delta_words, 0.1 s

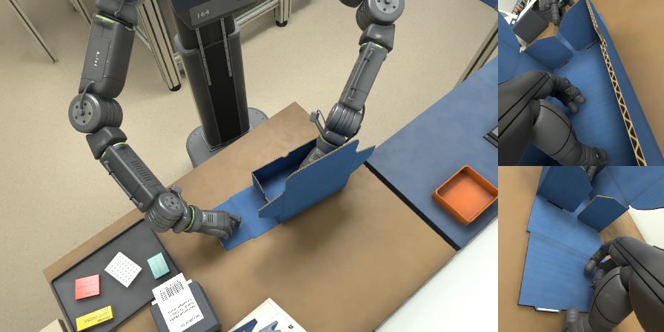R -125 936 322, 11 99 0, 99 -11 6, 31, tips 12 9 91, 13 68 92, 5 37 63, -8 34 55, -18 33 50. L 107 924 460, 0 100 -1, 69 0 73, 56, tips 13 -3 104, 19 -74 105, 5 -69 104, -8 -34 54, -18 -33 49. Base. Camera 938, -5 88 47, 100 6 0

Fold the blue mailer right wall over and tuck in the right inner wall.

R right 6 up 4 away 2 tipaway 1 tipright 3 close 14t504504499i500500500m499500500r500500501l501500500 L right 1 down 14 away 2 tipaway 0 close 2t500497500i500502500m500496501r500500500l499500499 B500500500
